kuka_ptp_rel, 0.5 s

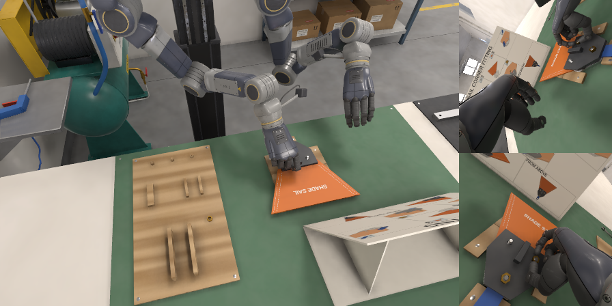R joints -78 39 42 80 -37 -73 29, 449 172 10, -1 14 -99, 99 12 1, 5, tips 19 33 106, 21 63 107, 6 43 67, -10 41 59, -22 40 54. L joints 89 20 -43 120 54 -92 -56, 400 377 96, 33 18 -93, -83 52 -20, 30, tips 15 -24 125, 21 -69 126, 4 -69 125, -12 -70 122, -27 -72 109. Torso joints 627. Base. Camera 909 -79 699, -61 11 -78, 22 98 -3

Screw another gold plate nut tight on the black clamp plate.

R: PTP_REL {A1 5.29, A2 -2.92, A3 -0.62, A4 2.68, A5 19.34, A6 1.80, A7 -27.24}
R: GRIP(0.0)
R: SET_thumb({thumb_x 0.6, thumb_y 20.2, thumb_z -10.9})
R: SET_index({index_x 1.6, index_y -16.0, index_z -10.1})
R: SET_middle({middle_x 0.0, middle_y 0.0, middle_z -1.8})
R: SET_ring({ring_x 0.1, ring_y -0.3, ring_z -1.2})
R: SET_little({little_x 0.9, little_y 0.3, little_z -0.4})
L: PTP_REL {A1 0.07, A2 0.05, A3 0.07, A4 -0.17, A5 0.14, A6 0.01, A7 -0.13}
L: GRIP(29.8)
